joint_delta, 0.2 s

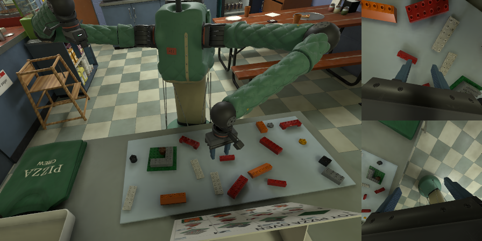R joints 115 65 -84 121 -65 108 -88, 576 -324 386, 0 0 -100, -52 -85 0, 110. L joints 109 50 -117 103 100 -75 80, 782 286 81, -1 -1 -100, 51 -86 0, 50. Torso joints 576. Base. Camera 1290 279 715, -72 -20 -66, -20 98 -8

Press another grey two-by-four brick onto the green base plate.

R500499500499500501500500 L506542491489496492493500 B500500500
